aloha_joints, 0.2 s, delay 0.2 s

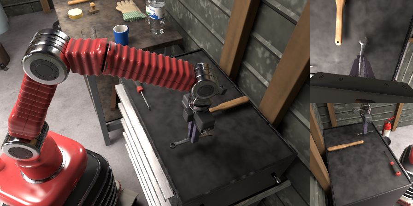R joints 67 23 86 0 71 -21, 252 -539 48, 0 0 -100, -72 -70 0, 13. Camera -273 -611 806, 61 26 -75, 38 -92 0
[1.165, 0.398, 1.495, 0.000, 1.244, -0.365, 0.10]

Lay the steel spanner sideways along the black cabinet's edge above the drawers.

[1.167, 0.386, 1.509, -0.001, 1.241, -0.250, 0.00]
